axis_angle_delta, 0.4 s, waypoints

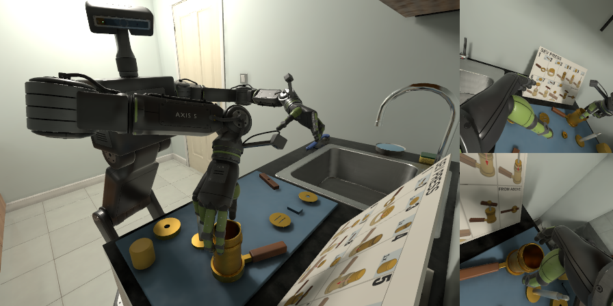R 549 -207 116, 0 0 -100, 21 -98 0, 81, tips 14 -1 124, 24 94 125, 6 94 125, -10 40 66, -21 38 59. L 583 169 234, -7 -90 -43, -100 7 0, 96, tips 15 12 123, 21 -106 124, 4 -106 125, -13 -107 122, -28 -104 102. Base. Camera 743 -488 420, -49 79 -37, 85 52 -3

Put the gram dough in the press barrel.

right position: -4.7 -2.0 5.8; rotation: -0.07 -0.13 0.99 0.9; gripper: 8.0; thumb: 0.0 0.0 0.0; index: 0.0 0.1 0.1; middle: 0.0 0.0 0.0; ring: 0.0 0.0 -0.1; little: 0.0 0.1 0.1
left position: 0.0 0.1 0.0; thumb: 0.0 0.0 0.0
base: 0.0 0.0 0.0
